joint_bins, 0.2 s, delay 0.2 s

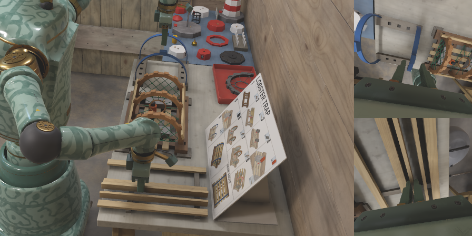R joints 112 68 -116 113 -119 87 19, 457 -349 40, 0 0 -100, 1 -100 0, 7. L joints 132 55 -108 110 -108 110 17, 479 271 216, 0 0 -100, 0 -100 0, 36. Torso joints 227. Base. Camera 506 -1212 956, 3 80 -60, 100 3 9

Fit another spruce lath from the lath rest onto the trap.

147 130 135 129 132 155 114 0 128 128 128 128 128 128 128 84 128 128 128 128
